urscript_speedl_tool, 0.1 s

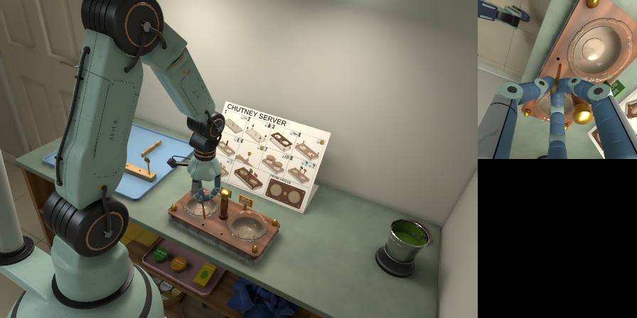R -55 671 773, -1 100 0, 52 0 85, 2, tips 0 -12 146, 6 4 145, -7 4 145. Base. Camera 831, 4 56 83, 100 -7 0

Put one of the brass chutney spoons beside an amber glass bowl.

speedl(in_tool([-0.001, 0.002, 0.025, 0.00, 0.00, 0.00]), a=5)
rq_move(255)
set_thumb([0.000, -0.012, 0.009])
set_index([0.030, 0.020, 0.020])
set_middle([-0.031, 0.006, 0.019])
set_base([0.000, 0.000, 0.00])
